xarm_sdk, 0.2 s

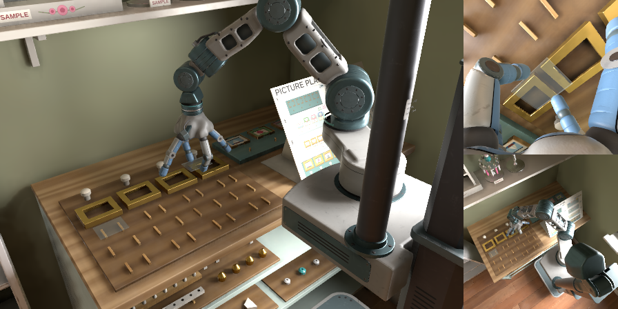R 512 193 73, 0 0 -100, 100 0 0, 51, tips 0 -34 157, 111 0 148, 0 37 158, -112 0 148. Base. Camera -375 694 645, 72 -51 -48, -59 -80 -4
arm.set_servo_cartesian([511.5, 192.6, 73.4, 180.0, -0.1, 90.0])
arm.set_gripper_position(273)
arm.move_thumb(0.0, -33.6, 157.4)
arm.move_index(111.1, 0.0, 148.1)
arm.move_middle(0.0, 36.8, 157.6)
arm.move_ring(-111.7, 0.0, 148.0)
base.move(0.0, 0.0, 0.0)

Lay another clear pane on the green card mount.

arm.set_servo_cartesian([527.4, 141.7, 73.3, 180.0, 0.1, 89.9])
arm.set_gripper_position(194)
arm.move_thumb(0.0, -30.8, 157.0)
arm.move_index(111.2, 0.0, 148.1)
arm.move_middle(0.0, 32.0, 156.5)
arm.move_ring(-111.6, 0.0, 148.0)
